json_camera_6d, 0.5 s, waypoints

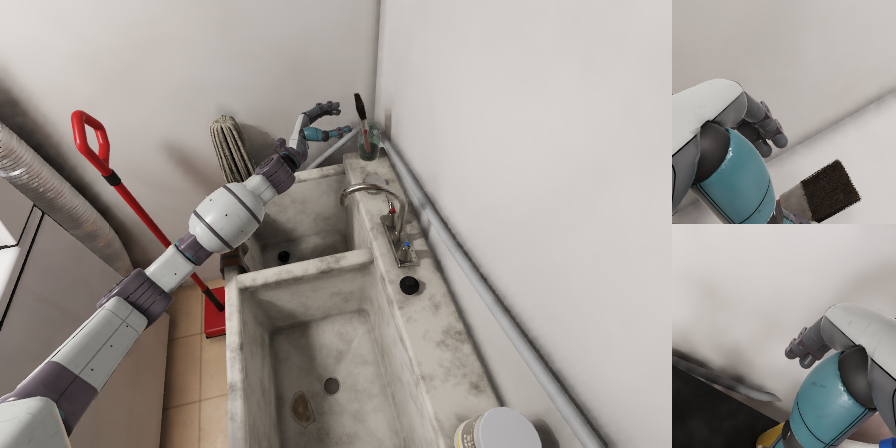R 266 388 -74, 4 58 81, 98 -20 9, 119, tips 21 -14 152, 30 130 154, 6 130 155. L 10 -302 964, 94 -32 9, 31 77 -55, 80, tips 21 -8 153, 30 -108 155, 6 -108 154. Camera 764, -4 -59 -81
{"right": {"position": [0.266, 0.388, -0.074], "rotation": [-0.212, -0.787, 0.580, 0.976, -0.197, 0.090], "gripper": 0.119, "thumb": [0.021, -0.014, 0.152], "index": [0.030, 0.130, 0.154], "middle": [0.006, 0.130, 0.155]}, "left": {"position": [0.010, -0.302, 0.964], "rotation": [-0.103, -0.551, -0.828, 0.313, 0.772, -0.553], "gripper": 0.080, "thumb": [0.021, -0.008, 0.153], "index": [0.030, -0.108, 0.155], "middle": [0.006, -0.108, 0.154]}}

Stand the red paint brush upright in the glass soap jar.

{"right": {"position": [0.266, 0.388, -0.074], "rotation": [-0.212, -0.786, 0.581, 0.976, -0.198, 0.089], "gripper": 0.119, "thumb": [0.021, -0.014, 0.152], "index": [0.030, 0.130, 0.154], "middle": [0.006, 0.130, 0.155]}, "left": {"position": [-0.039, -0.315, 0.928], "rotation": [-0.105, -0.550, -0.829, 0.309, 0.774, -0.552], "gripper": 0.080, "thumb": [0.021, -0.008, 0.153], "index": [0.030, -0.108, 0.155], "middle": [0.006, -0.109, 0.154]}}
